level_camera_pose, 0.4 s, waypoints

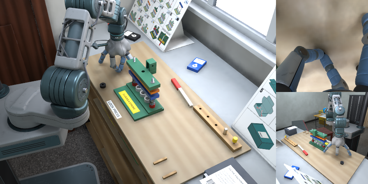R -97 796 1078, 0 100 0, 52 0 85, 0, tips 0 -8 157, 105 0 152, 0 7 157, -106 0 152. Base. Camera 826, -1 66 75, 100 2 0
R476699520500600500552500585000t500500500i500500500m500500500r500500500 B500500500

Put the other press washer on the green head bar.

R477686517500600500553500585000t500523485i492500504m500467475r502500502 B500500499
